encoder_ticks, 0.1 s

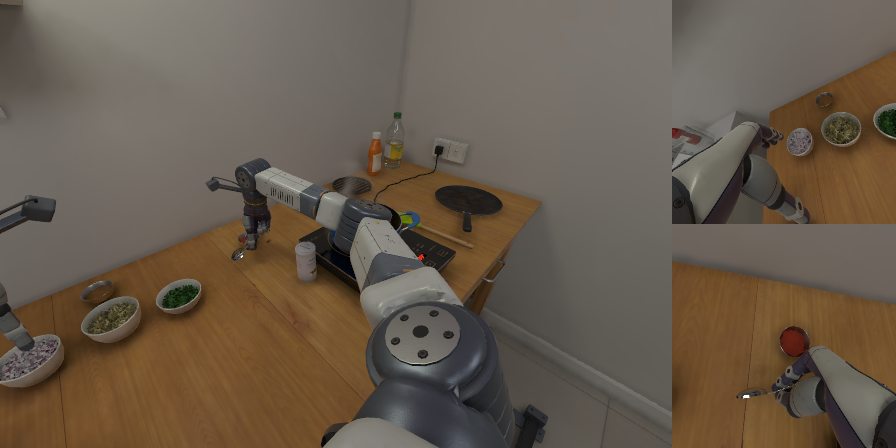R joints 65 58 -53 58 70 -85 46, 598 -529 855, -21 44 -87, 60 -64 -47, 0, tips 14 42 123, 24 48 125, 6 51 125, -10 42 56, -22 41 51. L joints 84 0 -65 77 43 -99 63, 619 -84 1012, 0 0 -100, -100 0 0, 96, tips 15 12 123, 21 -106 124, 4 -106 125, -13 -107 122, -28 -104 102. Torso joints 610. Base. Head -63 33. Camera 91 -79 1342, 38 -75 -55, -89 -46 0
2793,2712,1449,2708,2840,1079,2568,0,14,42,123,24,48,125,6,51,125,-10,42,56,-22,41,51,3009,2052,1309,2923,2533,927,2765,96,15,12,123,21,-106,124,4,-106,125,-13,-107,122,-28,-104,102,610,0,0,2048,1332,2424

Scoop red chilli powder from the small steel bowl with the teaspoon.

2772,2719,1454,2747,2855,1059,2622,1,15,48,121,23,46,125,6,48,123,-11,43,56,-21,41,52,3009,2052,1309,2923,2533,927,2765,96,15,12,123,21,-106,124,4,-106,125,-13,-107,122,-28,-104,102,610,0,0,2048,1333,2424
